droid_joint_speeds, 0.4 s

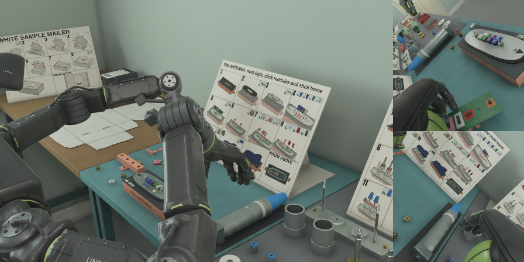R joints 109 72 -73 121 -90 88 -139, 410 -274 152, 0 1 -100, 98 18 1, 96, tips 15 -12 123, 21 106 124, 4 106 125, -13 107 122, -28 104 102. L joints 95 22 -86 53 125 -86 -70, 560 84 38, -1 1 -100, 23 97 0, 18, tips 17 -23 107, 17 -69 108, 6 -43 68, -10 -41 60, -21 -40 54. Torso joints 229. Base. Camera -93 -928 641, 53 75 -40, 80 -59 -6

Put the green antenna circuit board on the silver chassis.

[-0.01, 0.01, 0.00, 0.00, -0.01, -0.01, 0.00, 0.00, 0.000, 0.000, 0.000, 0.000, 0.000, 0.000, 0.000, 0.000, 0.000, 0.000, 0.000, 0.000, 0.000, 0.000, 0.000, 0.25, 0.40, -0.22, 0.94, -0.16, 0.71, 1.34, 0.83, 0.000, 0.000, 0.000, 0.000, 0.000, 0.000, 0.000, -0.002, -0.002, 0.000, 0.000, 0.000, 0.000, 0.000, 0.000, 0.003, 0.000, 0.000, 0.000]
